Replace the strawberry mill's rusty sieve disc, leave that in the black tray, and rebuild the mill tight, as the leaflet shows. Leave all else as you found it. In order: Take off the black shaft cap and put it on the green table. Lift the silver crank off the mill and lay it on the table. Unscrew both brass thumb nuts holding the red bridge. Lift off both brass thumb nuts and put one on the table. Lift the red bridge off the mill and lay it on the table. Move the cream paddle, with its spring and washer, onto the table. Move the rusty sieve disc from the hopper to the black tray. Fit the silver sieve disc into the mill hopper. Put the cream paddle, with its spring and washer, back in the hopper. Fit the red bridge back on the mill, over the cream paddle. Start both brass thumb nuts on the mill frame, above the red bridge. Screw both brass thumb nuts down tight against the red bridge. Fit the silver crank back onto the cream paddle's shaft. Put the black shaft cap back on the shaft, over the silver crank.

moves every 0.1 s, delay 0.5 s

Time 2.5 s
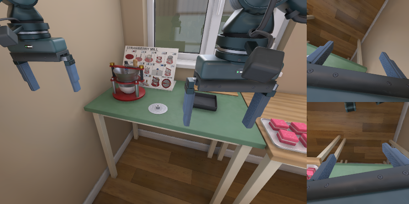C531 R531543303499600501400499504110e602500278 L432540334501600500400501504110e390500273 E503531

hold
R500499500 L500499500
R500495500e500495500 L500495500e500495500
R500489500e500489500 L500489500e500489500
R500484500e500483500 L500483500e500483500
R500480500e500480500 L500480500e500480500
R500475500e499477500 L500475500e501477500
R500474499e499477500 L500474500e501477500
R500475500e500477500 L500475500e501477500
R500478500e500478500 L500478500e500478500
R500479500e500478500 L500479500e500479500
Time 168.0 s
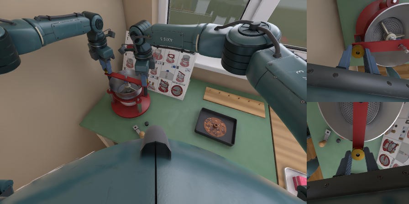C552 R489605360500600500510500600029e547536314 L444605379499600500577500436028e417535311 E501553

R500500500500552500500 L501500499499552500500
R500500500500552499500 L501500500499552500500
R500500500501552499500 L501500500499552499500e500501500
R500500500501552500500 L501500499499552500500
R500500500501552500500 L501500499498552500500
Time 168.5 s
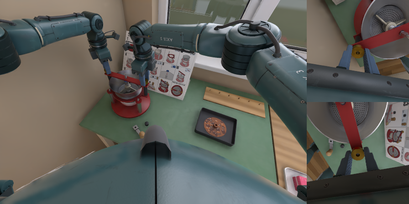C552 R489605360500600500549500587029e547536314 L444605379500600500545500411027e417535311 E501553

R500500500500553499500e496494499 L500500499498553500500e502501501
R500500500500551499500 L500500499499551500500
R500500500500551499500 L501500500499551500500
R500500500501552499500 L501500500498552500500
R500500500501552499500 L501500500499553500500e502499501
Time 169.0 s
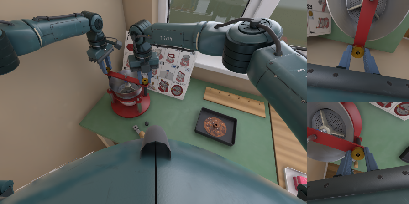C552 R489604360499600500599501511029e547535314 L444604379500600501454501411027e416535310 E501553

R500500500500552500500 L501500500499553500500
R500500500500552500500 L501500500499552500500
R500500500500552500500 L501500500499551500500
R500500500500552500500 L501500500499552500500
R500500501500548500500 L501500500499548500500e502500501
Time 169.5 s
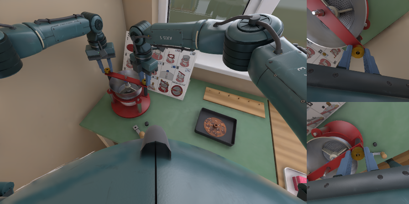C552 R489605360500600500567500426029e546534314 L444605379500600500401500486027e416537310 E501553

R500500501500529500500 L501500499500529500500
R500500501500510500500 L501500499500510500500
L501500500
hold
hold
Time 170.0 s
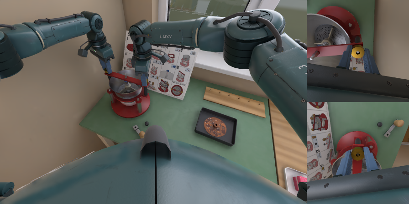C552 R489605360500600500479500402029e546532314 L444604379500600500430500572027e416537311 E501553

R500500500500500500510 L501500500500500500510
R500500500500500500508
hold
R500500500
R500500500500495500500 L499500500500495500500
R500500500500477500500 L499500500500476500500
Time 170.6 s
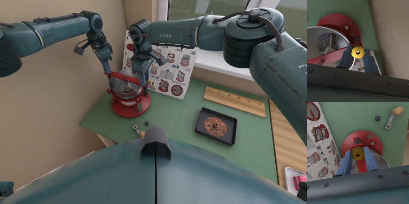C552 R489604360500600500463500407029e545531314 L444604379500600500443500582027e416537311 E501553

R500500500500458500500 L500500500500458500500
R500500500500449500500 L500500500500449500500e501497500
R500500500500448500500 L500500500500448500500
R500500500500448500500 L500500500501448500500
R500501500500448500500 L500501500501448500500
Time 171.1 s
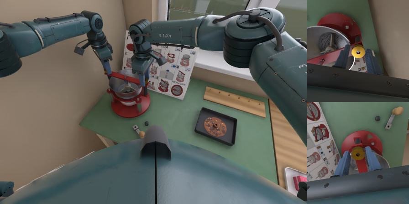C552 R489604360500600500465500406037e545531314 L444604379500600500442500581037e416537310 E501553

R500500500499448500500 L500500500500448500500e501498501
R500500500499448500500e500501499 L500500500500448500500
R500500500500448500500 L500499500500448501500
R500499500500448500500 L500500500500448500500
R500500500500448500500 L500500500501448500500
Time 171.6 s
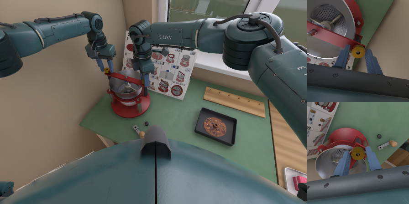C552 R489605360500600500548500412037e546533314 L444605379500600500400500509037e416537311 E501553

R501501501500448500500 L500500500501448500500e499496500
R500501500499448500500 L500500500501449500500
R500500500499448500500 L500500500500448500500
R500500500500448501500 L500501500500448500500
R500500500500449501500 L500500500500448500500e501497501
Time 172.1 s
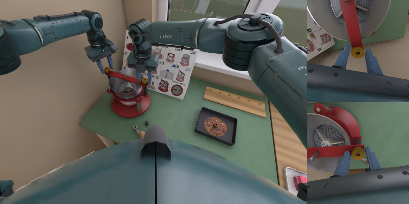C552 R489604360500600500599500488037e546533314 L444604379500600500435500424037e417535311 E501553

R500500500500448500500 L500500499501448501500
R500500500500453500500 L500499500501453501500
R500500500499471500500 L499500500500472500500
L500500500500490500500
R500500500500499500500
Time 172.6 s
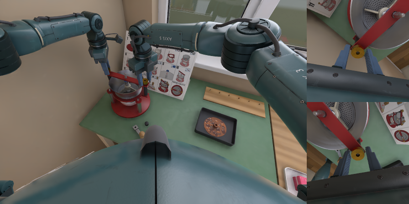C552 R489605360500600500567500574037e547535314 L444605379500600500524500403037e417536311 E501553

R500500500500500500484 L500500500500500500484
hold
hold
hold
R500500500501505500500 L501500500500505500500
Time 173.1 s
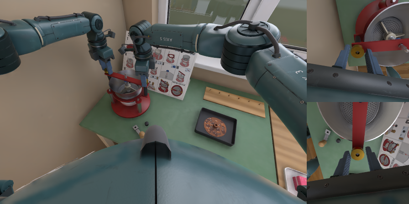C552 R489605360500600500510500600037e547536314 L444605379500600500577500436037e417535311 E501553

R500500500501524500491 L501500500500523500500e500499501
R500500500500542500500 L501500500500541500490
R500500501500550500500 L501500500499550500500
R500500501501552500500 L501500500499552499500e500501501
R500500501501552500500 L501500500499552499500
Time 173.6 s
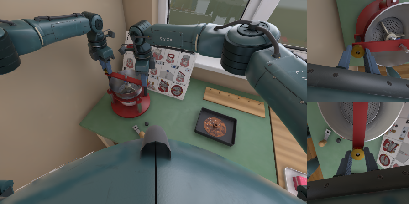C552 R489605360500600500510500600029e547536314 L444605379500600500577500436029e417535311 E501553

R500500501501552499500 L501500500499553500500
R500500501500552499500 L501500499499553500500
R500500501501552500500 L501500499498552500500e502501501
R500500501501552499500 L501500499498551500500
R500500501500551499500 L501500499498551500500
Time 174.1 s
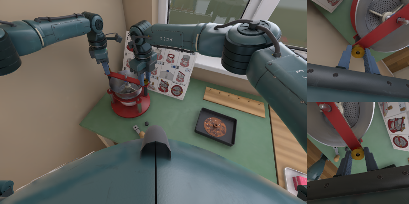C552 R489605360499600500577501563029e547536314 L444604379500600501510501400029e417535311 E501553

R500500501500551499500 L501500499498552500500e503501502
R500500501501553499500 L501500499498553500500
R500500501501552499500e497494499 L501500499499552500500
R500500501500552499500 L501500499499552500500
R500500501500552500500 L501500499499552500500
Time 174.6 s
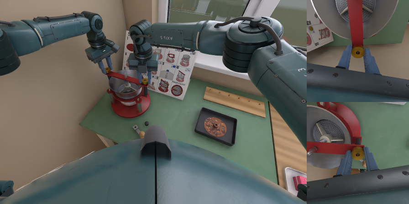C552 R489605360500600500597500474029e547534314 L444604379500600501425501434029e416536310 E501553

R500500501501552500500 L501500499499551501500e501500500
R500500501501552500500 L501500499499552501500
R500500500500548500500 L501500500499548501500
R500500500500529500500 L500500500499530500500
R500500500500511500500
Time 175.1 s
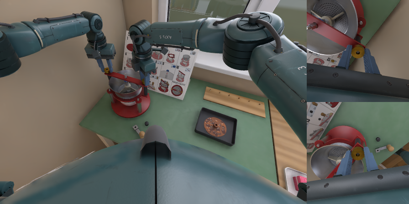C552 R489605360500600500544500410029e546533314 L444605379500600501401500514029e416537310 E501553

hold
hold
R500500500500500500510 L500500499500500500510
R501500500500500500508 L501500500500500500508
L500500500
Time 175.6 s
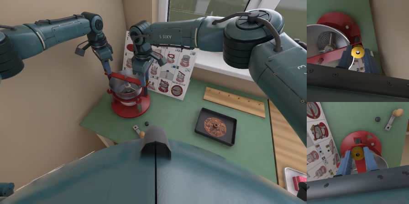C552 R489605360499600500464500407029e545532314 L444605379500600500443500582029e416538310 E501553

R500500500
R499500500500495500500 L499500500500495500500
R499500500500476500500 L500500500500477500500e502497502
R500500500500458500500 L500500500500458500500
R501500500500450500500 L500500500500450500500
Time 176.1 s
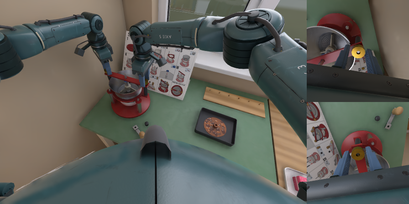C552 R489605360499600500464499407037e545532314 L444605379500600501443500582039e416538310 E501553

R501500500500449500500 L500500500500449500500
R500500500500449500500 L500500500500448501500e502497500
R499500500500448500500 L500500500501448501500
R500500500500448500500 L500500500501448500500
R500501500500448500500 L500500500501448500500e499497499
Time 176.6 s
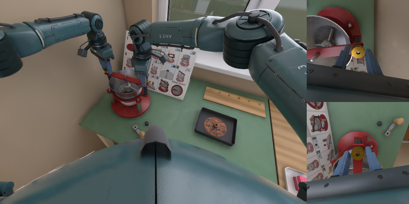C552 R489604360499600500495500400037e546532314 L444604379500600500420500560037e416537311 E501553

R500500500500449500500 L500500500500449500500
R500500500499449500500 L500499500501449500500
R500500500499448500500 L500500500501448500500
R500500500500448500500 L500500500501448500500e500496501
R500500500500448500500 L500501500500449500500
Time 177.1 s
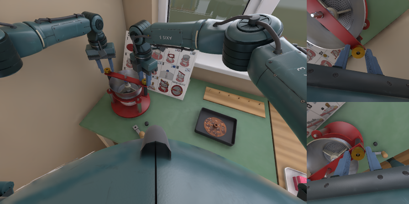C552 R489605360500600500583500445037e546534314 L444605379500600500408500461037e416536311 E501553

R500500500500448501500 L500500500500448500500
R500500500500448501500 L500500500500448500500
R500500500500448500500 L500500500501448500500e500497501
R500500500499449500500 L500500500501448500500
R500500500499453500500 L500500500501453500500
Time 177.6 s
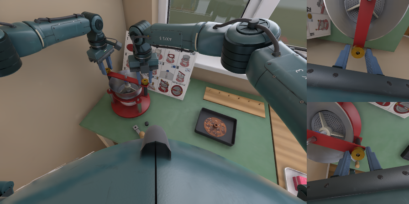C552 R489605360500600500597500526037e547535314 L444605379500600500468500405037e417536311 E501553

R500501500500471500500 L500500500500471500500
R500500500500489500500 L500500500
hold
R500499501500500500484 L500500500500500500484
L500500500
